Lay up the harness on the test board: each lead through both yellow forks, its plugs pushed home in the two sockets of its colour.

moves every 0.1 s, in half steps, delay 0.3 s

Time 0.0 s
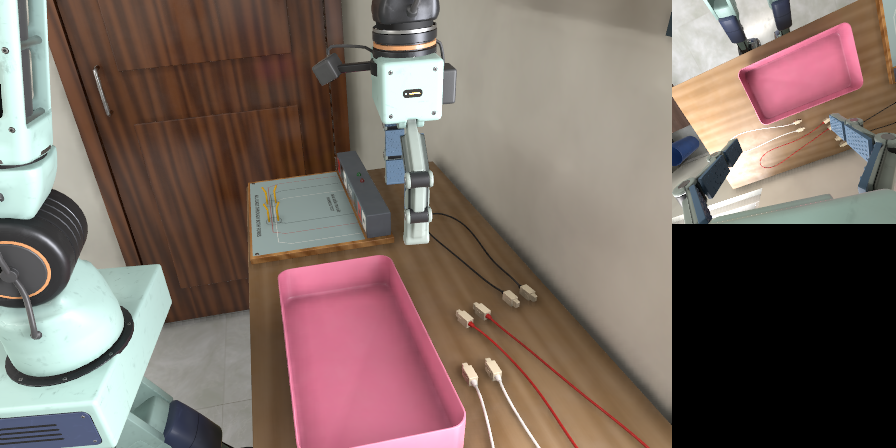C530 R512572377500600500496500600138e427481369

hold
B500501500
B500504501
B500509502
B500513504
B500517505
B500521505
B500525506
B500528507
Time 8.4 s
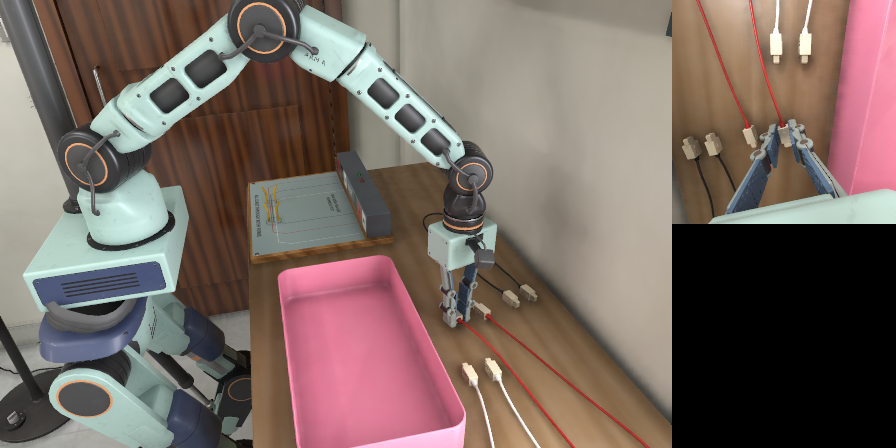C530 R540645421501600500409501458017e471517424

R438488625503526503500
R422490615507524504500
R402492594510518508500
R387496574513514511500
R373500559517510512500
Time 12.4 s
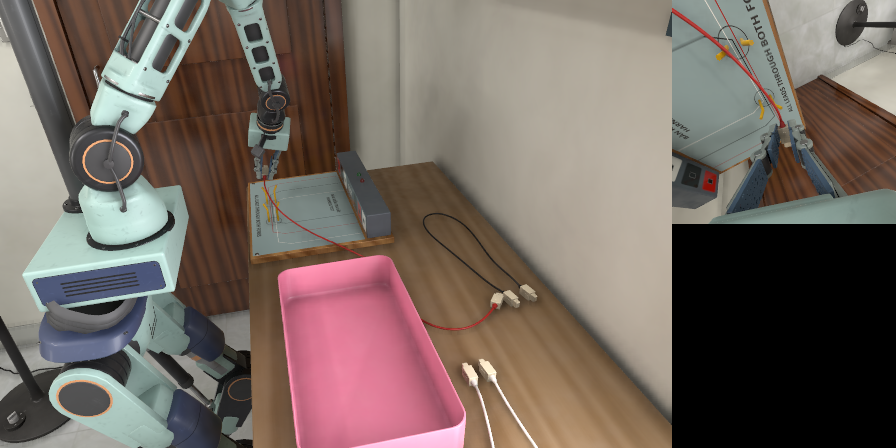C530 R441631549476586545403477492017e448500467

R496502564475524492500e387504595
R501492561473528491500e392512580
R514492555468544494500e395526577
R527490551464564494500
R540488538466578495500
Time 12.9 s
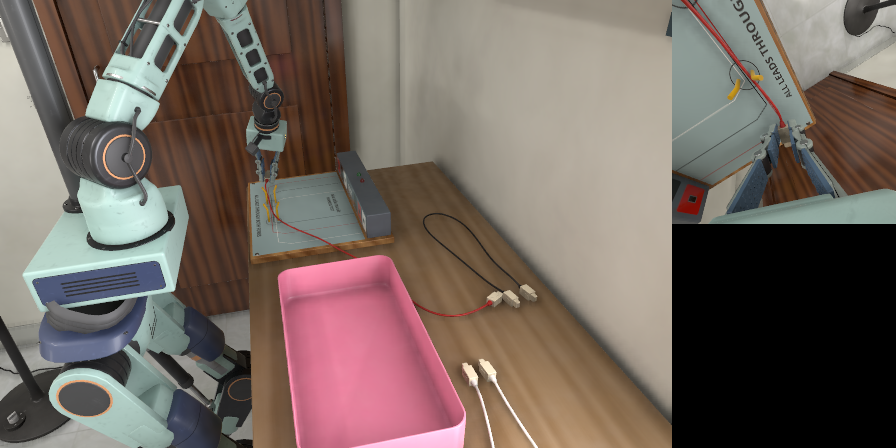C530 R439640568487594532402482512017e428507496

R551490523471584499500
R564494510479584501500
R576498506484586503500
R585506503492578504500
R593510499499568502500
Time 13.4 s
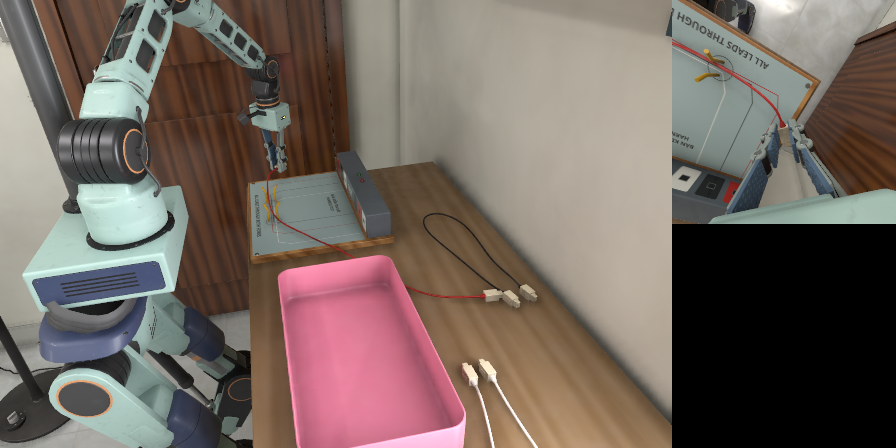C530 R447637578500600508425495566017e411518510

R584512500502546501500
R566512503503522499500
R547510505501508498500
R530506504
R516504501
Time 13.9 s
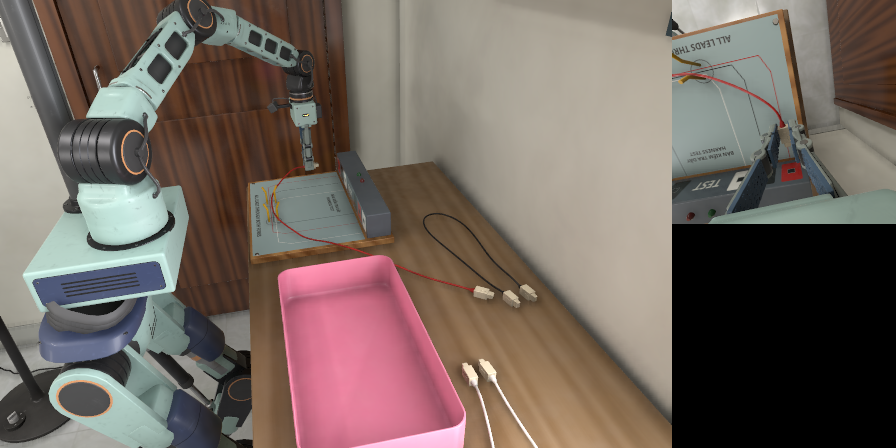C530 R470639579499600500480500598017e421533517

hold
hold
R499498502
hold
R500500500
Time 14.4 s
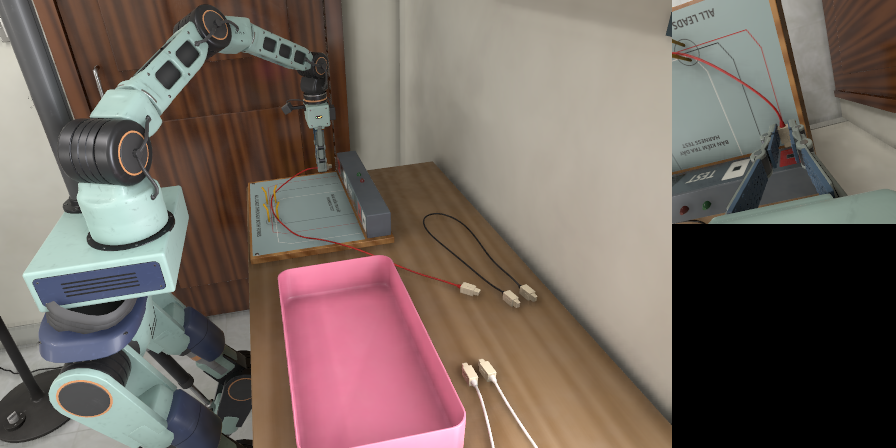C530 R477640580500600500484500599017e426538517

hold
R511502499
R528504499
R536506499
R528504499
R518500502
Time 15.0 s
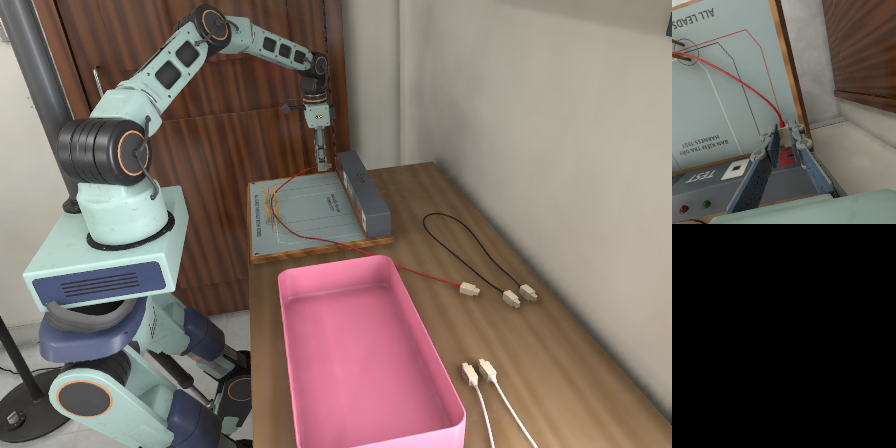C530 R478640580500600500483500599017e426538517

R518500502
R523502501
R527502502
R531502502
R535502503
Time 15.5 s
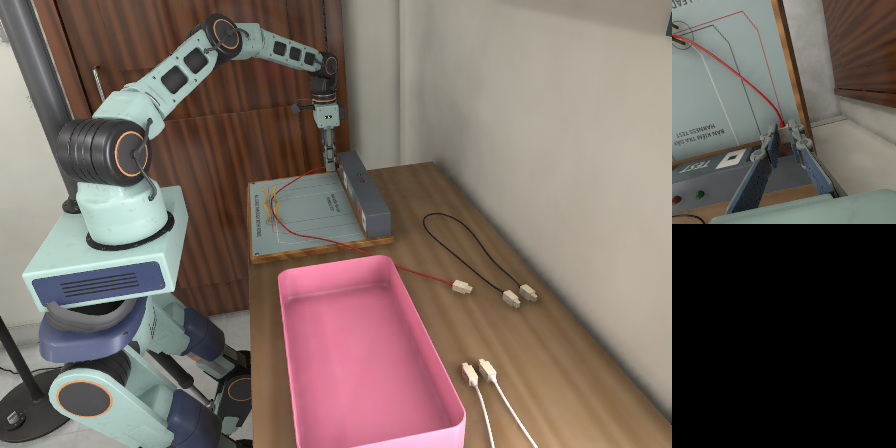C530 R484641581499600500483500599017e432543517

R529502501
hold
R521502501
R509502499
R501502496
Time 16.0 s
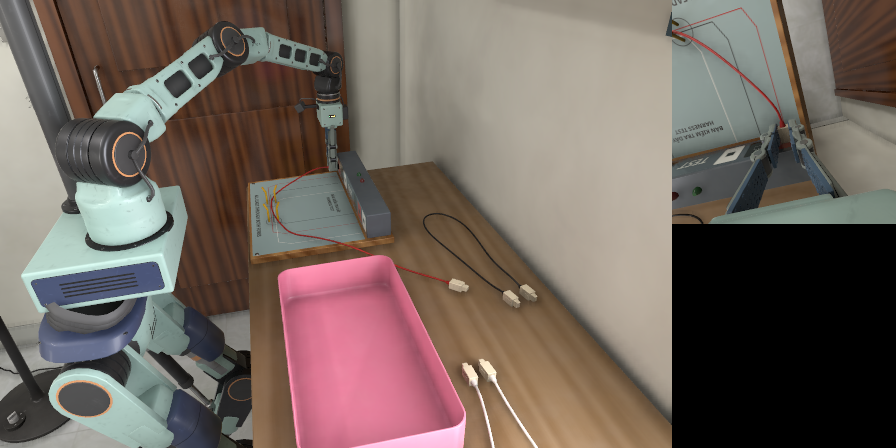C530 R485641581497600499483500599017e435546516

hold
hold
hold
hold
hold
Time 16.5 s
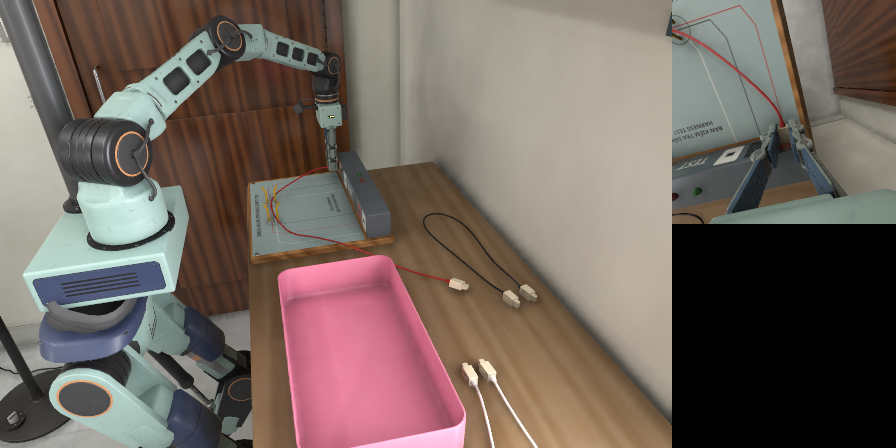C530 R485641581499600500483500599017e433543516

hold
hold
hold
R501500496498500499512
hold
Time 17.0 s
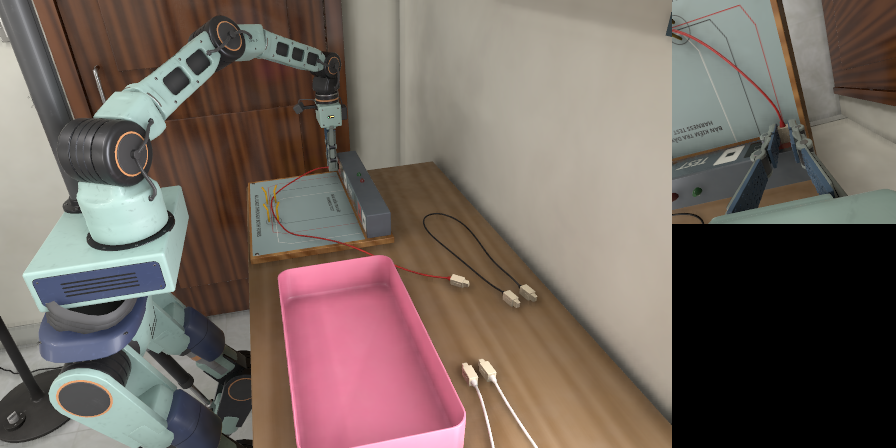C530 R485641581500600500483500599017e433543516

R499496496
R496484499
R494450494501502498500e480462496
R497422478503504499500e473434485
R515428435506510500500
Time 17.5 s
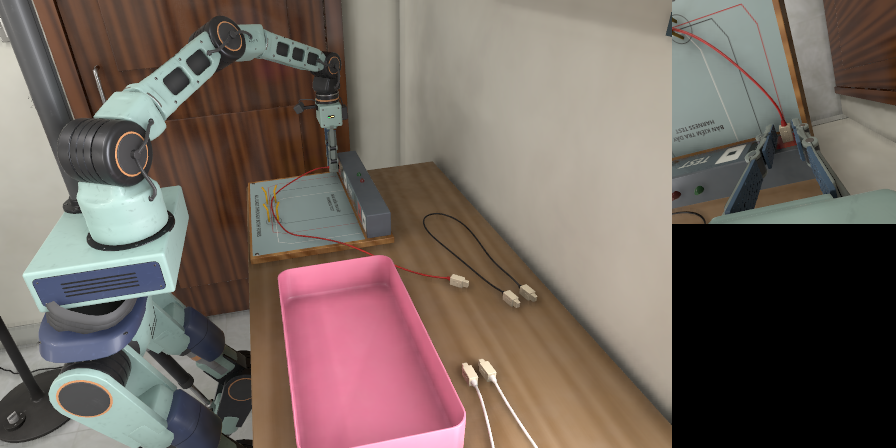C530 R485640580500600500484500599029e432542516

R542452392508516501488
R556472369510520501500
R554480366510522501500
R554486366510522501500e520438439
R556490369510520501500
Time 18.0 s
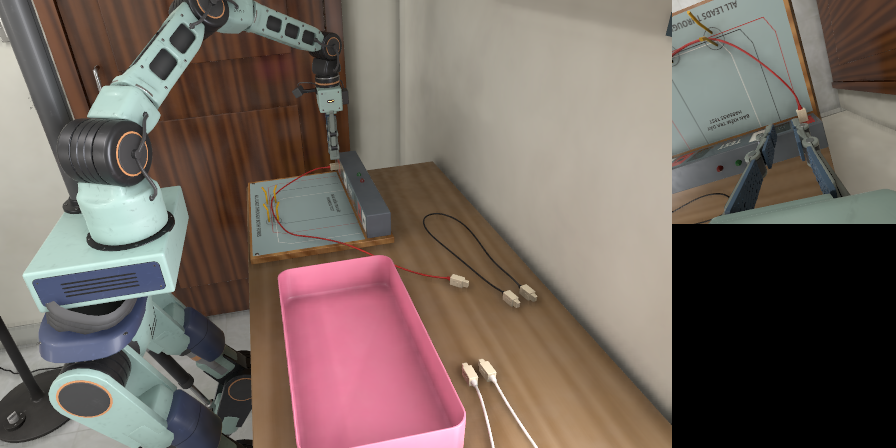C530 R489626567501600504491496599028e428524509

R558494368511520499500
R560494368509520499500
R560496368509522499500
R560498370509522499500e536482442
R558498369509520497500e538486443
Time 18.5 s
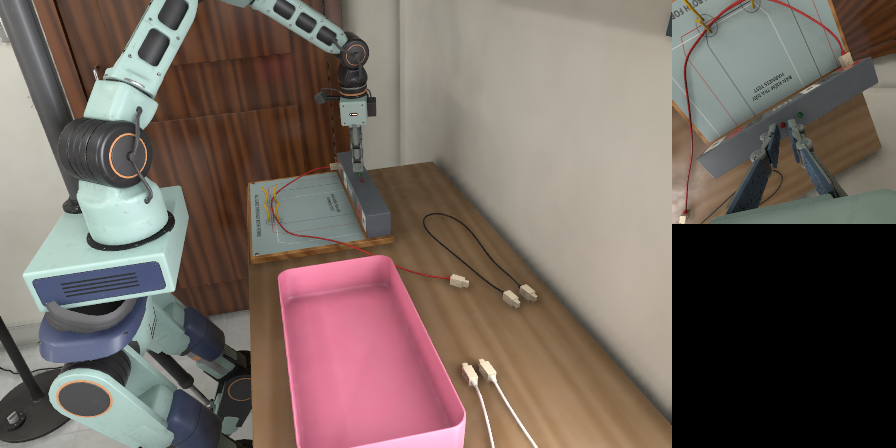C530 R505622532502599515510484598017e435506491

R560500368509520497500e541490440
R560500368512520496500e541498438
R561502366512520496500e543504438
R560506370510520495500e545510439
R560514370508522494500
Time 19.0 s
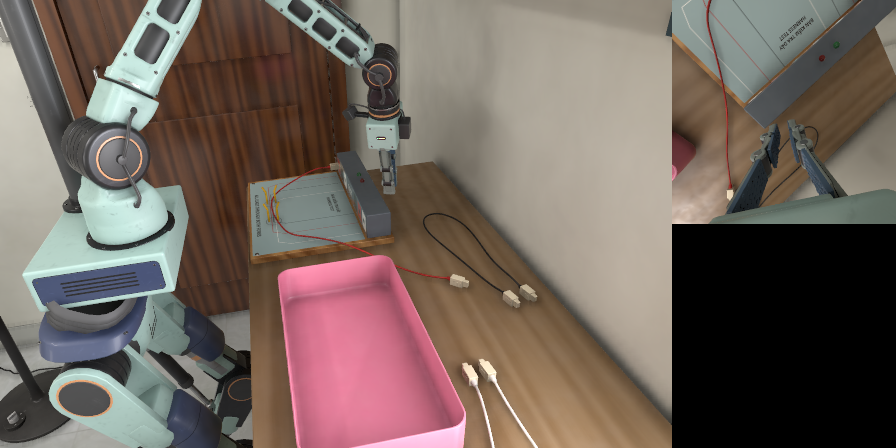C530 R523621493509596525530473591017e448501471

R556532373508522494500
R555546377508520494500
R548556394508516494500
R539554414506514496500
R527546437504512495500
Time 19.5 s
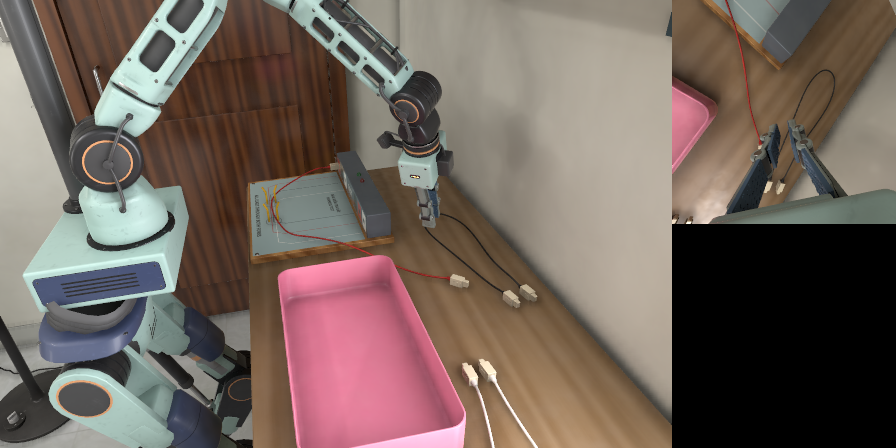C530 R540626458519593532546463581017e463508453

R519534456503508497500
R509518478501504498500
hold
hold
hold
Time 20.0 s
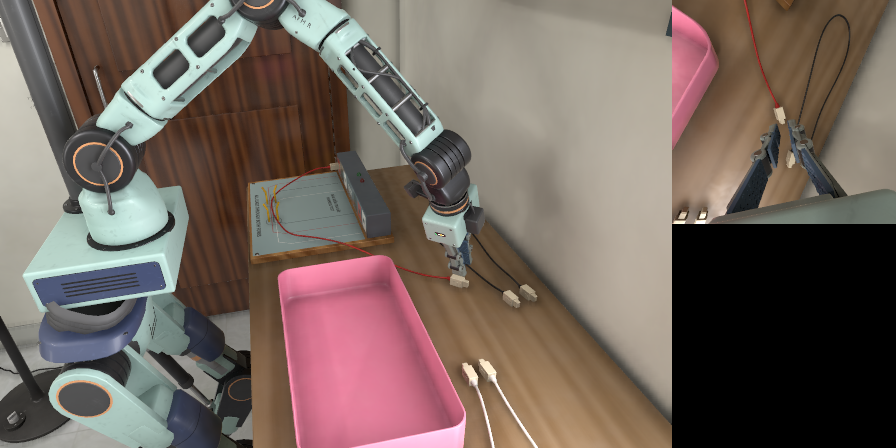C530 R548638439524591534553458574017e472517443

R492518518e502504513
R484536535500498500500e505508516
R484544535e509514511
R492538518e510516503
R495532509e511516499
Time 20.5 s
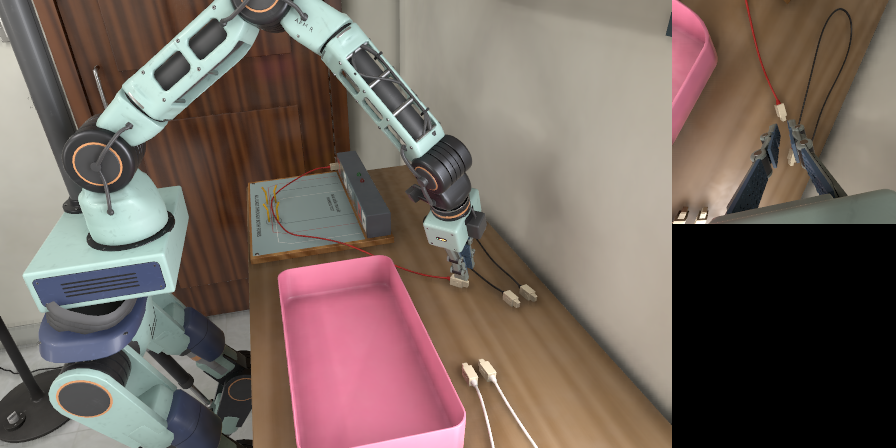C530 R547641441525591534553458574017e472517445

R499520502e509512497
R500510500e505506497
Re503506499
hold
hold
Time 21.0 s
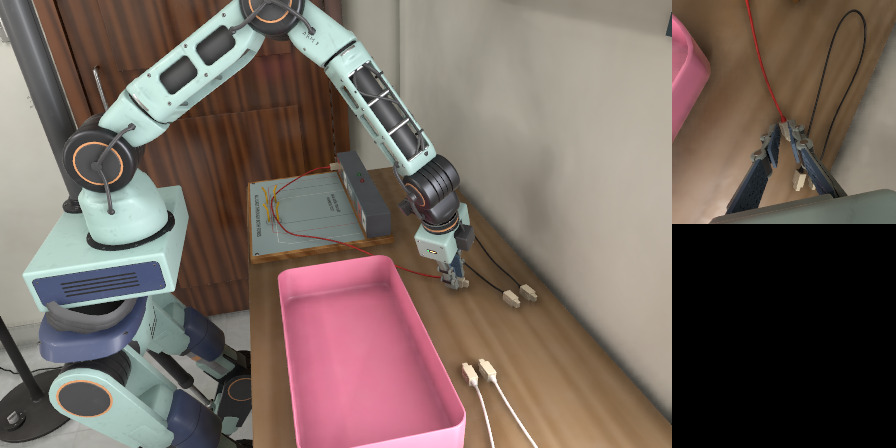C530 R545648445525591534552458574017e474520445

R501506503
R503506505499500502504
R506508508497500503500
R507510511491500508500
R508510513484500511500
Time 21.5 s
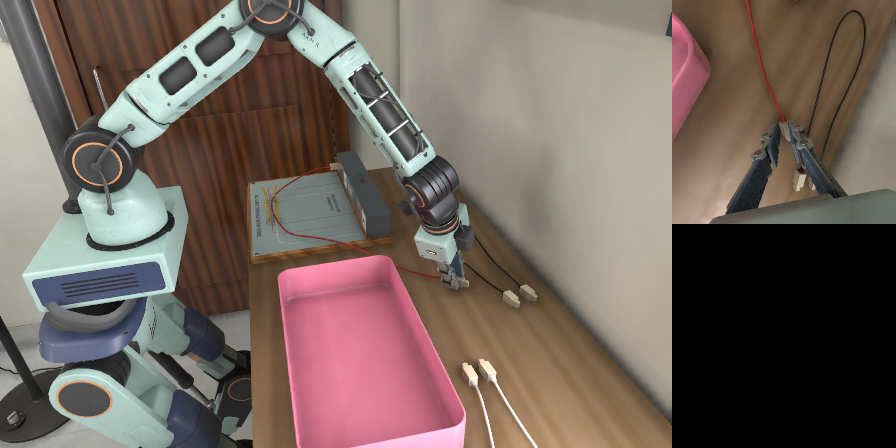C530 R545648445525590534552457574017e474520445

R510512516478500516495
R511512516472500520500
R515508520470500522500
R513508519467500523500
R510510514468500521500
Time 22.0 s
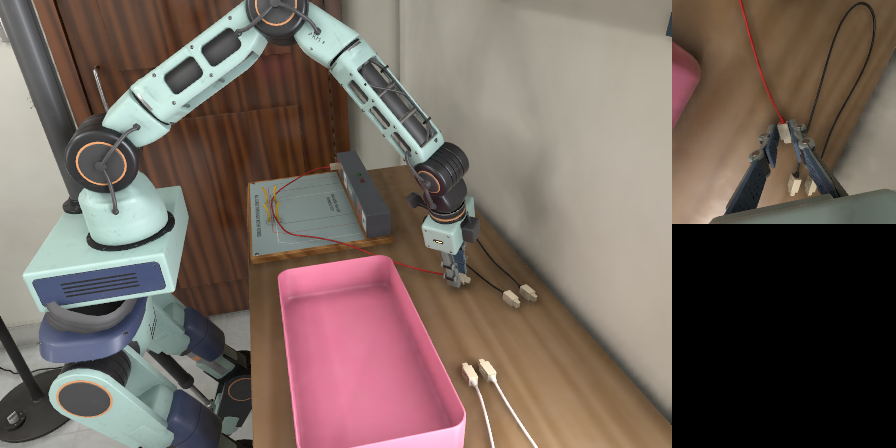C530 R548650448518595525555469578019e475524454

R506510508479500512500
R503508505
hold
hold
R497498503502482501491
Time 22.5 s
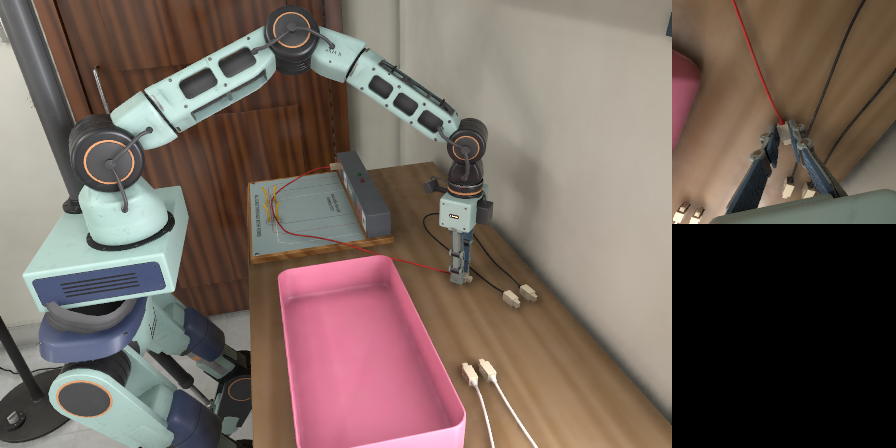C530 R550651452500600500557500582018e476538471

R492490506502460501491
R487478506500438500491e489470496
R483468507500422500500e485462495
R480468508500414500500
R477470511499414502500
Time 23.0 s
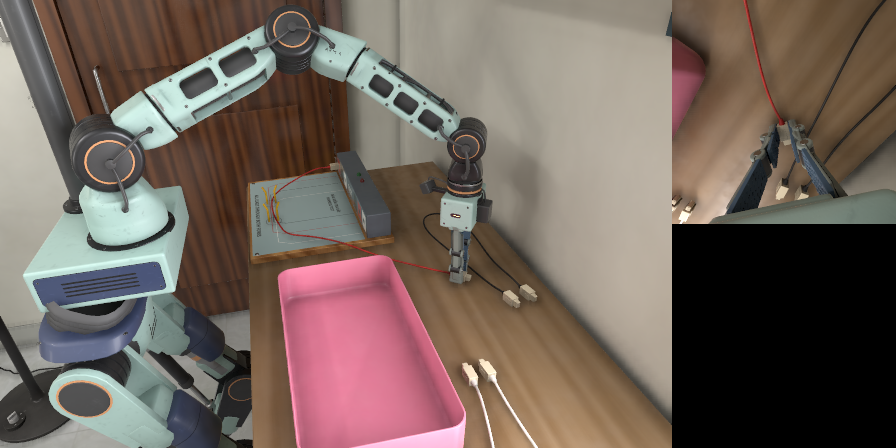C530 R549650453500600500540500592017e475534470

R462474519499416502500
R444476530500424500500
R414476545500454500500
R391476557499484502500e427430535
R376480558
